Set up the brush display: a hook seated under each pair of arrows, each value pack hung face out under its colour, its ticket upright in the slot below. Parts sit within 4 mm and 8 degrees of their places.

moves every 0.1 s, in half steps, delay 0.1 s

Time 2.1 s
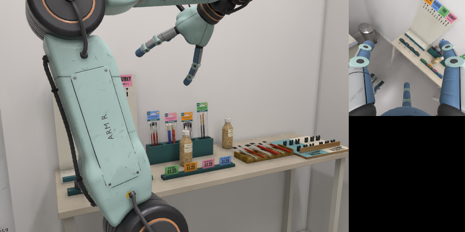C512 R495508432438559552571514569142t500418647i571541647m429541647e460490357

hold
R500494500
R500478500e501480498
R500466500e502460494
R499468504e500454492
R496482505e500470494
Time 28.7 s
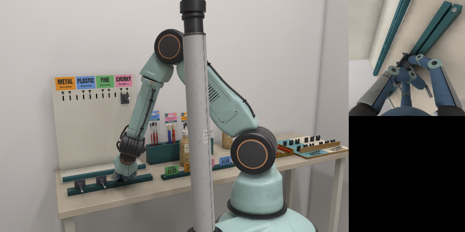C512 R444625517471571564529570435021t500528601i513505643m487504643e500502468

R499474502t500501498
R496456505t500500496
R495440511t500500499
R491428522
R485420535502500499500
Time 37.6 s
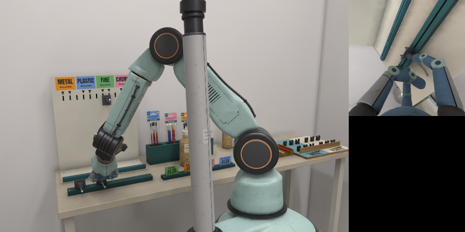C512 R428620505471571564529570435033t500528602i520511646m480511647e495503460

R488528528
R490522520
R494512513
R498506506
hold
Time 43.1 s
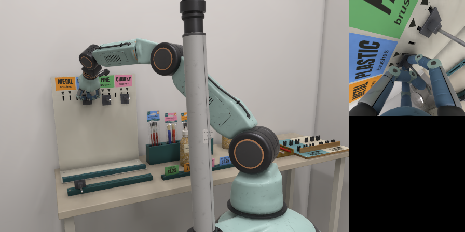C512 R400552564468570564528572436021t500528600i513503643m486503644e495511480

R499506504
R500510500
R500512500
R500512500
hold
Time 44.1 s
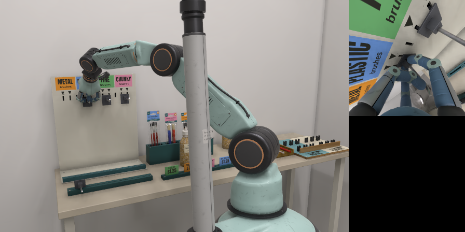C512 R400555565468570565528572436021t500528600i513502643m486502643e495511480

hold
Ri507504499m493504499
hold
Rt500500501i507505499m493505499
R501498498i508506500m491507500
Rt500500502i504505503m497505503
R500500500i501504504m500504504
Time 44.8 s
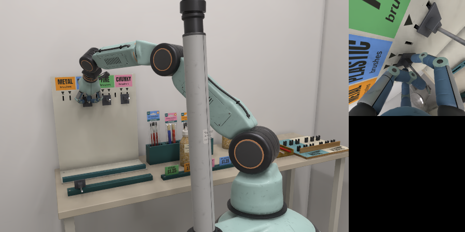C512 R400555564468570564528572436036t500528602i522509642m477509643e495511480

Ri498502503m504501503
Ri498501502m503501502
Ri498500501m502500501
Ri499500501
hold
hold
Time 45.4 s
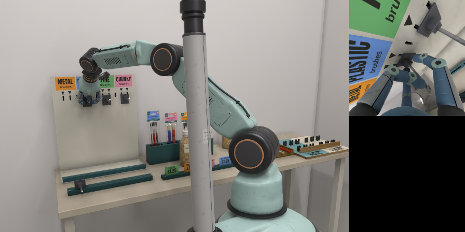C512 R400555564468570564528572436034t500528603i520511646m480511647e496511480

R507486483
R517472463
R528476440
R536490421
R535506410499500498500
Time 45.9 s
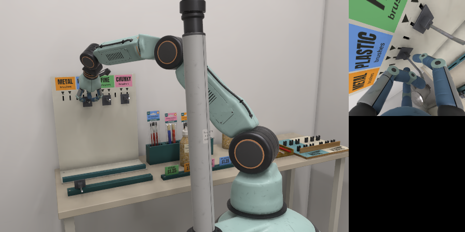C512 R405551554468569565527572436034t500528603i520511647m480511647e503501472

R532526407
R519550414
R509570421
R503580426499502498500
R500582429
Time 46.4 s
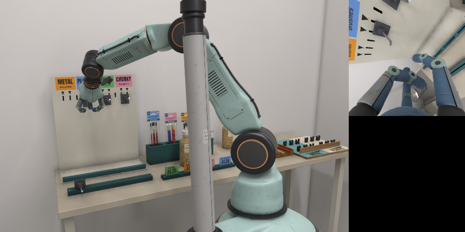C512 R410563531469570565528572436034t500528603i520511647m480511647e509494463

R501584427
R501582427
R501580427
R500582429499500498500
R502582430
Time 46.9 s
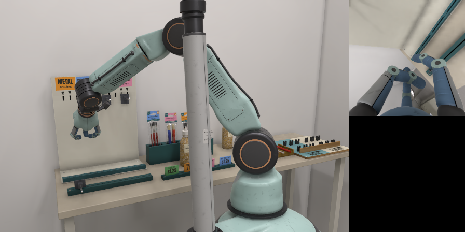C512 R410587509470570565529571436034t500528603i520511647m480511647e502497458

R502582430
R500582435498500499500
R499584448
R497580468
R495570490
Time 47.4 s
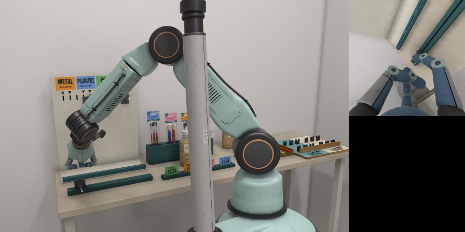C512 R411608494470571564529571436034t500528603i520511647m480511647e492504453

R496554501
R496534505
R499518504
hold
hold
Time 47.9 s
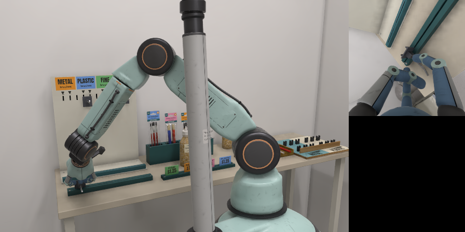C512 R410618494470571564529571435034t500528603i520511647m480511647e487509454

hold
hold
R497508512
R494518521
R490526526500502500500
R488528526
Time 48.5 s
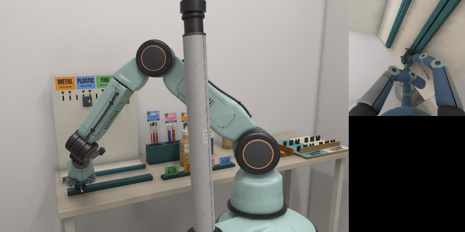C512 R409621497471571564529571435034t500528603i520511647m480511647e485512456

R490522520
R494514515
hold
hold
hold
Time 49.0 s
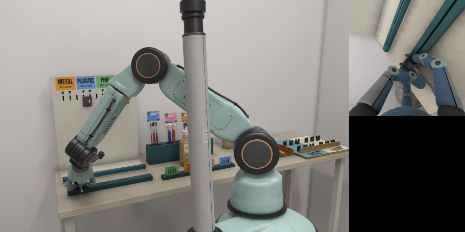C512 R407625501471571564528571435034t500528603i520511647m480511647e483515457

Ri492496500m508496500
Ri484491493m516491493
Ri484491492m516491492
Ri484491491m516491491
Ri484493491m516493491
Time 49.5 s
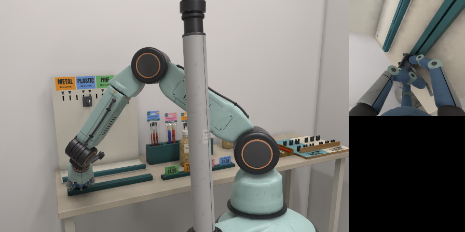C512 R407625501471571564529571435023t500528603i513506645m486507645e483515457

Ri484494491m516493491
hold
hold
hold
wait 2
R499484502
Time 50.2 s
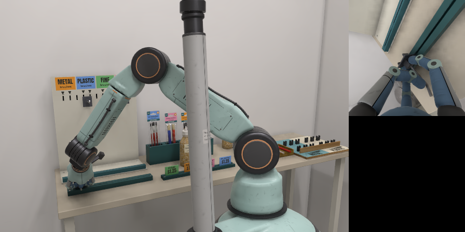C512 R407625501471571564529570435022t500528603i513505644m486506645e483515457

R499468502
R499450502
R499436502
R496418499
R495402496501500502500
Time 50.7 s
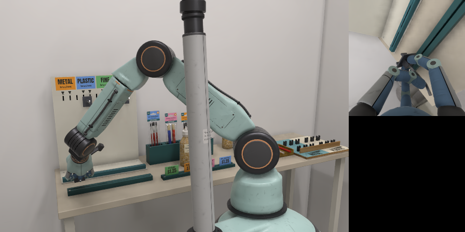C512 R407613501471571564529571435021t500528603i513502644m486503644e489507456

R493394494501500504500
R493392496500500506500
R493392496
R491390495501500504500
R491392495501500504500
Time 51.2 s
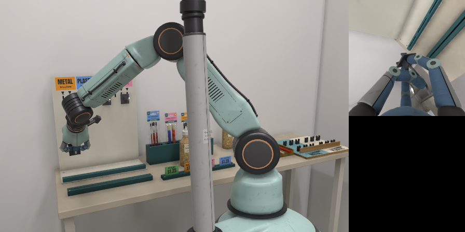C512 R404581500467569565525572436021t500528603i513502643m486503644e502497454

R493394496501500504500
R492408498501500504500
R492424498
R494444498501500502500
R497460497
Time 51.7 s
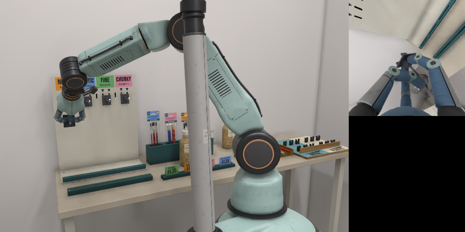C512 R402559499465568565523573436021t500528603i513502643m486503644e508492453

R499480498
R500494500
hold
hold
B501500500
B509499500
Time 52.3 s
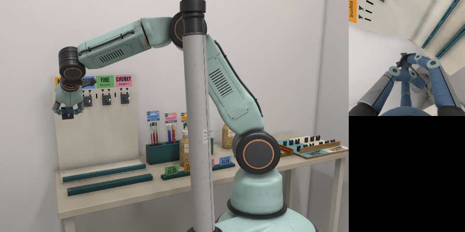C512 R402555499465567565523574436021t500528603i513502643m486503644e509492452

B523496500
B538493500
B548491500
B553490500
B550491500
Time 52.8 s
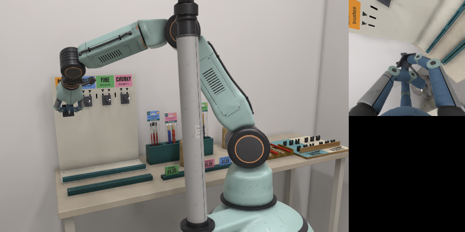C512 R397555516465567565523574436021t500528603i513502643m486503644e503492472

B541493500
B527495500
B511498500
hold
hold
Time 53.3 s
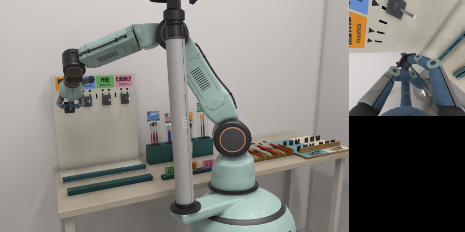C512 R392556532465568565523573436021t500528603i513502643m486503644e498492485

hold
hold
hold
hold
hold
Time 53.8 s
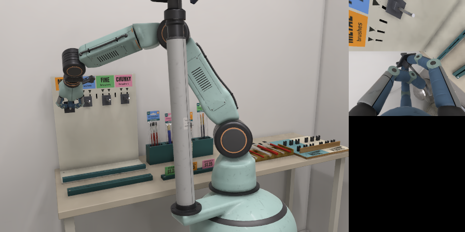C512 R392555531465567565523574436021t500528603i513502643m486503644e499492484

hold
hold
R492496519
R483490537
R476486553
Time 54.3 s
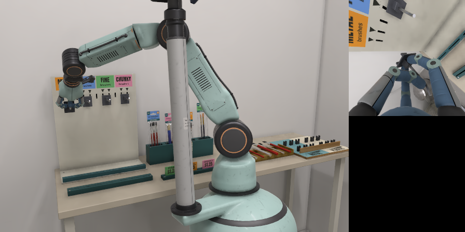C512 R390554535465567565523574436021t500528602i513502643m486503644e497493486

R471484562500502500500
R474488559
R477492550502500501500
R483496535
R489498524
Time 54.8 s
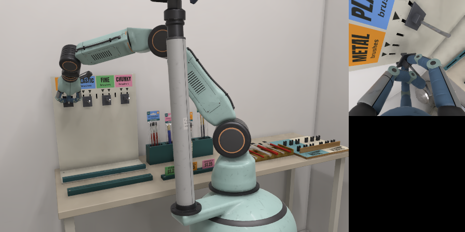C512 R384552548466567565523574436021t500528603i513502643m486503644e490498491

hold
R499500502
hold
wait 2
R498500501
R496500505498498499500
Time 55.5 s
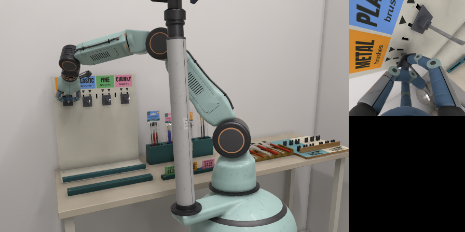C512 R383552550465567566522574436021t500528603i513502643m486503644e490499491

R495502509496498499500
R495504509494498498500
R495502509494498498500
R495502509
R496502507496500499500
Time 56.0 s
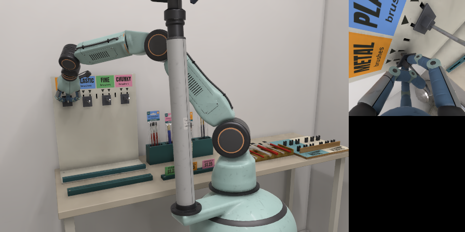C512 R382552553465570562524571434021t500528603i513502643m486503644e488500493

R496500507
R495500509
R495500509
R497500510
R497500510
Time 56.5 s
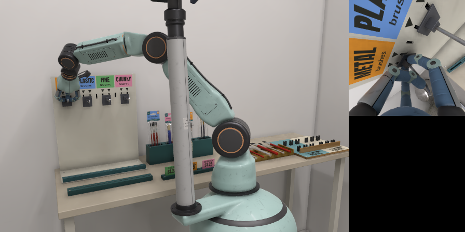C512 R381552555466571561525570433021t500528603i513502643m486503644e487502494

R498502508
R499508504
R500510500
R498512499
R498510499
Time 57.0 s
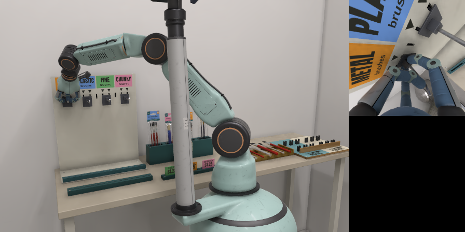C512 R381554556466571561525570433021t500528603i513502643m486503644e486503495

R500508500
R502504499
R503502497
hold
hold
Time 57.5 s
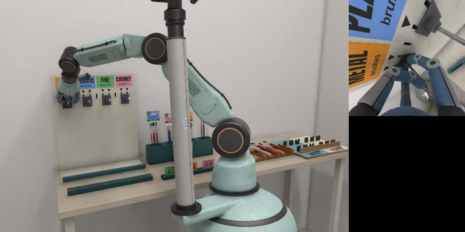C512 R381555556466571561525570433021t500528603i512501643m486501644e486502495

R501500498
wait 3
Rt500499498i497501498m504501498
Ri507504499m493504499
hold
Ri507505499m493505499
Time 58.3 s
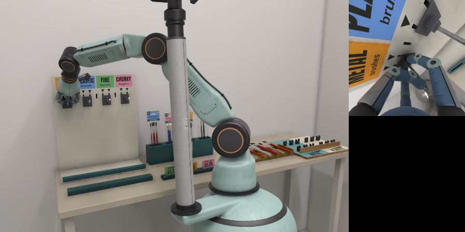C512 R381555555466571561525570433026t500527601i517503642m482504643e486502495

Rt500501500i508507501m493507501
R500500500t500501501i503506503m498505503
Ri500504503m501504503
Rt500500501i498502503m503502502
Rt500500501i498501502m503501501
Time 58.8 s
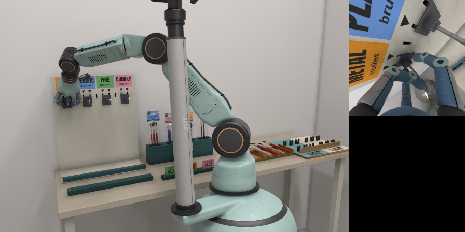C512 R381555555466571561525570433035t500528602i522510645m478511646e486502494

hold
hold
R509486484t500488519
R519472464498504501500t500455541i500501500m499501500
R532474441491516508500t500453538
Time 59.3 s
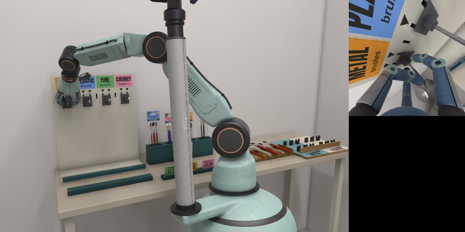C512 R383552552466571561524570432024t500514624i520511646m480511646e489500493

R542488427485530514500
R557492421480542519500t500484506
R572494425475550520500
R591494460473552521500
R606496502472552523500
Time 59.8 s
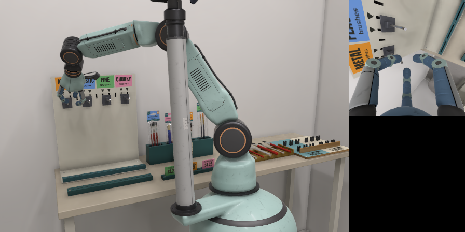C512 R400550534476577559482556419031t500477645i520512646m479512646e501491486

R613498534473550521500t500499501
R617498547473550521500t500499501
R615498549473550519500
R617496549475550520500
R614498551475550522500
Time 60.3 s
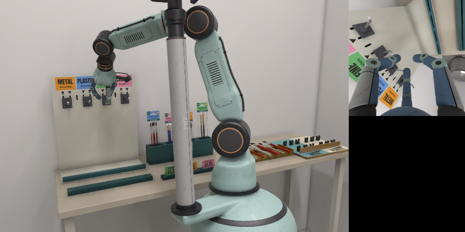C512 R435549546484586548432525431032t500476646i520512646m479512646e524482487

R614498551475550522500
R611500554475552522500
R610502560473554521500
R605504562472554519500
R600506565472554517500
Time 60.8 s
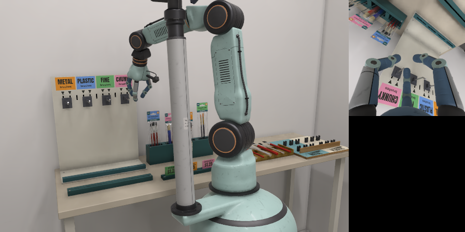C512 R463550559485593534406497465032t500476646i520512646m479512646e539480483

R592508569471556514500
R589510572469556512500
R584514577469554512500
R581514578471554512500
R581514580471556512500
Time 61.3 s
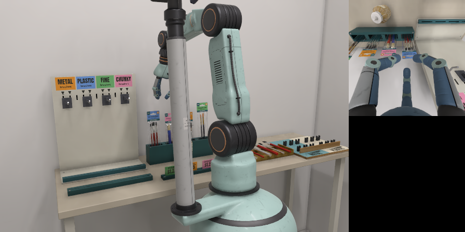C512 R487553578484598514404481520032t500476646i520512646m479512646e535481491

R577516577471554512500
R577518577469554512500
R575516577469554512500
R575516577471556512500
R574516574473554513500
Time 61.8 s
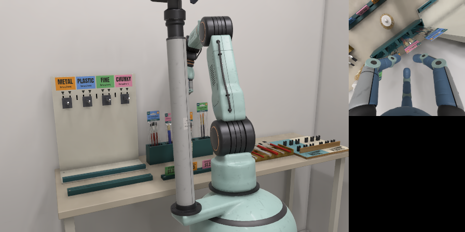C512 R508557599474596496431484570032t500476646i520512646m479512646e536489515

R568520566473550513500
R556524556476544512500
R533538535484528506500
R511550514493514502500
R498544501
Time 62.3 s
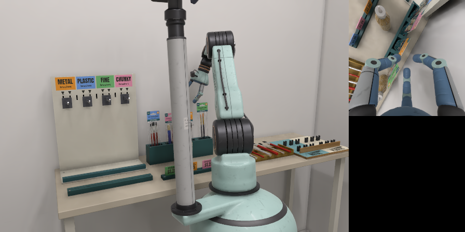C512 R520566611464593489459494591032t500476646i520512646m479512646e541498530

R495532496
R497518497
R499506498
hold
hold
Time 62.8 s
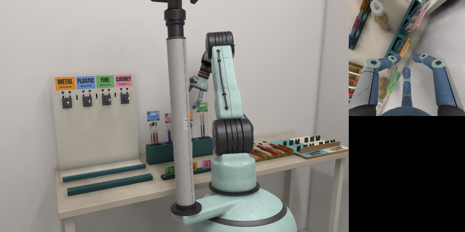C512 R519570610464593490459494591032t500476646i520512646m479512646e541498530

hold
R499512498498500499500t500505500i496498500m504498500
R499524496
R497534495t500505500i496498500
R495536494t500505500i496497500m504498500
R495530494t500504500i496497500m504498500
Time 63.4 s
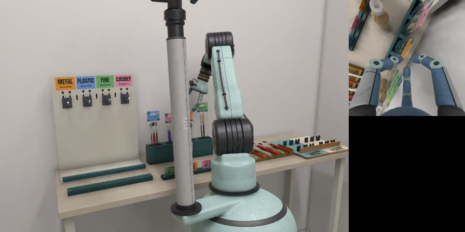C512 R519576609464593489459495591023t500482646i517510646m483510646e541499531

R495520496t500505500i496497500m504498500
Rt500505500i496498500m504498500
Rt500505500i496498500m504498500
Rt500505500i496498500m504497500
Rt500505500i496497500m504497500
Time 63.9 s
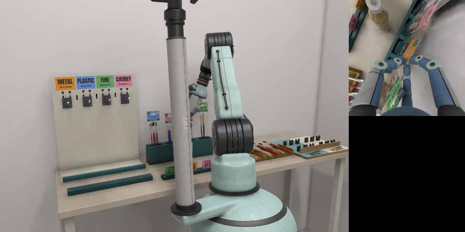C512 R518580608464593489459495591008t500490647i510506647m489507647e540499531

Rt500505500i496497500m504497500
Rt500501499i498499499m501499499
Rt500505496i493495495m507496495
Rt500510494i487492491m512492492
Rt500513493i485491490m515491491
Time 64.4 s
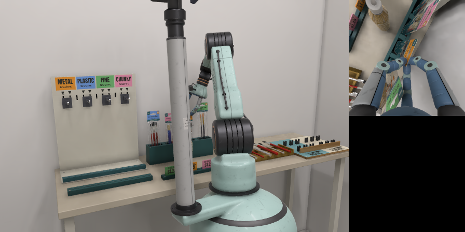C512 R518580608464593489459495591002t500492646i507505646m492505645e540499531

Rm513491491
R500498500
R500488500
R500474500
R500454500
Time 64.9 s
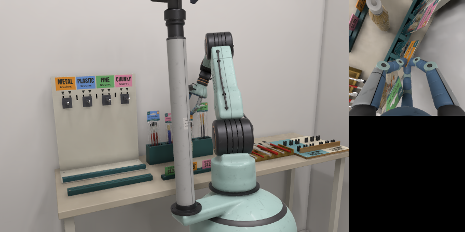C512 R518577608464593489459495591000t500493646i506505645m494505645e540498530

R500438500
R501420498
R503414488500502500500
R515436456504506501500
R521462421509512505500
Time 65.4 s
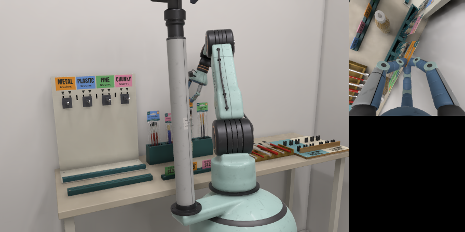C512 R519559606464593490460495592000t500493646i506505645m494505645e541493523

R503478405509514505500
R473484409508510502500
R438492427504504501500
R415496448
R407498456
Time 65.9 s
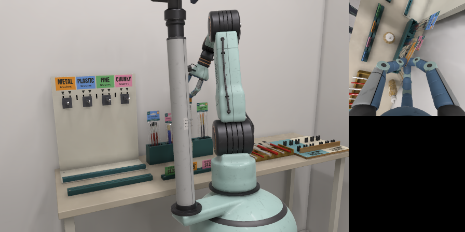C512 R511554584461592500468487594000t500493646i506505645m494505645e539482497

R406496458
R407496456
R407498456
R406498458
R406498458
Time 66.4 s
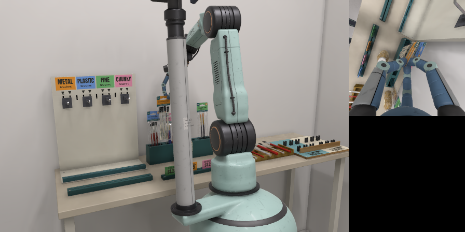C512 R485553572462592500468487594000t500493646i506505645m494505645e537481491

R406496458i487490490m511492492
R404496457
R406498458
R404498457i487492491m512492492
R406496458
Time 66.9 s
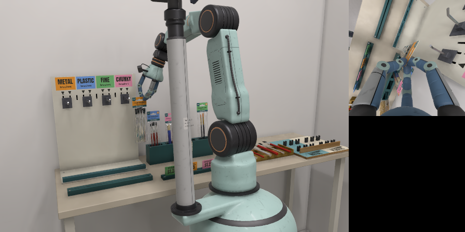C512 R457553560462592500468487594000t500493646i506504645m494504644e533482491

R407496456
R406496458
R406498458
R407498456
R407498456
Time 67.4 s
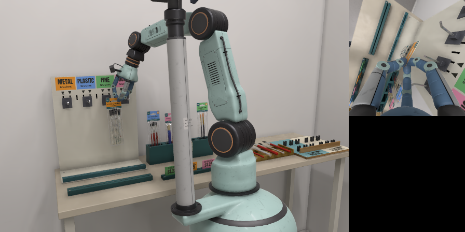C512 R433552549462592500468487594000t500493646i506504645m494504644e523484495

R406498458
R406498460
R411498463
R417498471499500502500
R427498485
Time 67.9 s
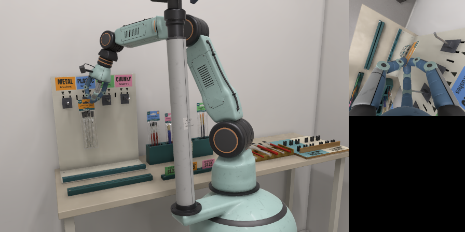C512 R408552538462592500468487594000t500493646i506504645m494504644e507491498

R440500499
R459500505
R474500505
hold
R498498499499500502500
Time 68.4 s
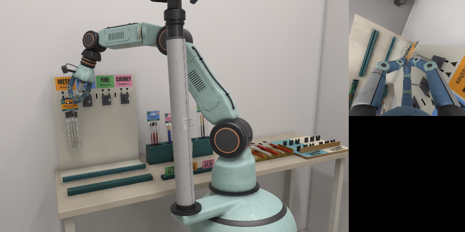C512 R395552538461592500468487594000t500493646i506504645m494504644e498496501

R500500500
hold
hold
hold
R502500501498496501500
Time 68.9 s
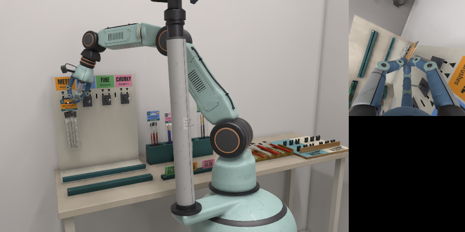C512 R395552538461592499468487594000t500493646i506504645m494504644e498496501

R499498502496490501500
R499500504494486500500
R499500502494486500500
R500500500494488500500
R500500500496492501500
